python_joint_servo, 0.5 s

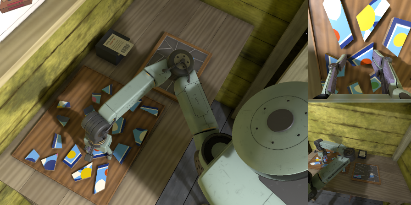R joints 29 107 -84 120 -72 86 -22, 566 226 30, 0 0 -100, 92 40 0, 68. Torso joints 562. Base. Camera 172 477 1267, 29 -39 -87, -70 -71 9
arm.servo_j([0.500, 1.872, -1.475, 2.097, -1.261, 1.505, -0.383])
arm.gripper.move(0.068)
torso.move(0.562)
base.move(0.000, 0.000, 0.000)

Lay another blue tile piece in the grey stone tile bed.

arm.servo_j([0.645, 1.909, -1.399, 2.093, -1.194, 1.548, -0.237])
arm.gripper.move(0.063)
torso.move(0.564)
